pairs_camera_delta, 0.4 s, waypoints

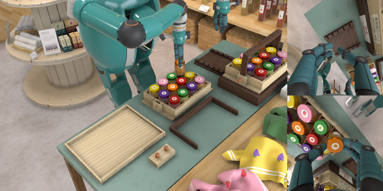R 160 -153 1387, 9 84 53, 2 -54 84, 38, tips 0 -28 145, 12 27 147, -12 26 146. L 359 -315 1475, 8 75 66, 20 63 -75, 12, tips 0 15 146, 12 -14 147, -12 -14 146. Base. Camera 1711, -8 -76 -65

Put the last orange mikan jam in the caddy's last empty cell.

R: position x=+0 y=+5 z=+4 rotation rx=+1.9 ry=-0.2 rz=+0.0 grip=-14 thumb thumb_x=+0 thumb_y=+27 thumb_z=-11 index index_x=+0 index_y=-22 index_z=-7 middle middle_x=+0 middle_y=-20 middle_z=-6 | L: position x=+0 y=+0 z=+0 grip=+1 thumb thumb_x=+0 thumb_y=+0 thumb_z=+0 index index_x=+0 index_y=+1 index_z=+0 middle middle_x=+0 middle_y=+1 middle_z=+0
